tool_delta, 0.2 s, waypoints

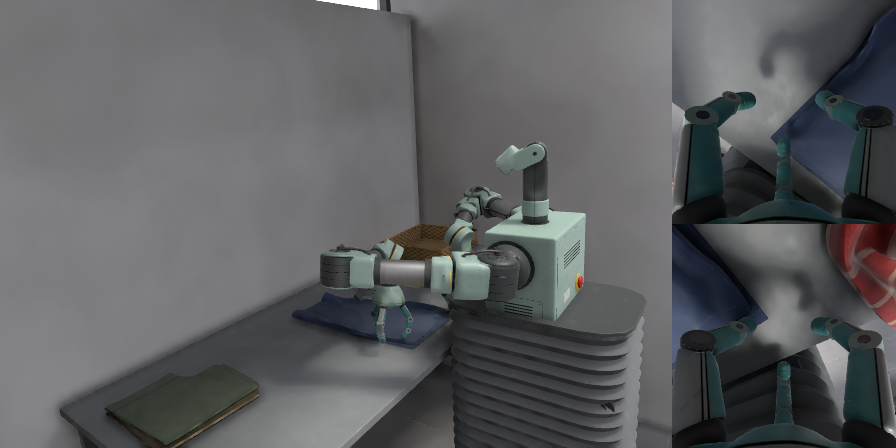R 373 675 1505, 6 100 -2, 99 -6 -15, 70, tips 0 -43 147, 37 21 146, -37 21 147. L 100 669 1326, -8 98 -16, -55 10 83, 76, tips 0 48 147, 39 -22 147, -39 -23 147. Base. Camera 1492, -2 24 97, 100 8 0

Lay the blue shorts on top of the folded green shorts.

R500500485501500500501t500500500i500500500m500500500 L503502489499497503495t500495500i499501500m502501500 B500500500
